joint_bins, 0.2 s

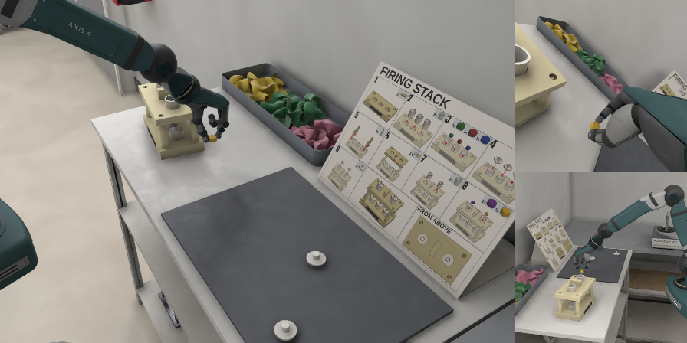R joints 18 12 115 16 0, 565 -151 106, 0 0 -100, 95 -31 1, 7, tips 15 31 125, 16 61 126, 6 44 67. Torso joints 490. Base. Camera -92 -845 688, 62 52 -59, 65 -76 0

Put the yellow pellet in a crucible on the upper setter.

112 119 126 138 127 0 128 128 128 128 128 128 128 129 127 128 128 128 128
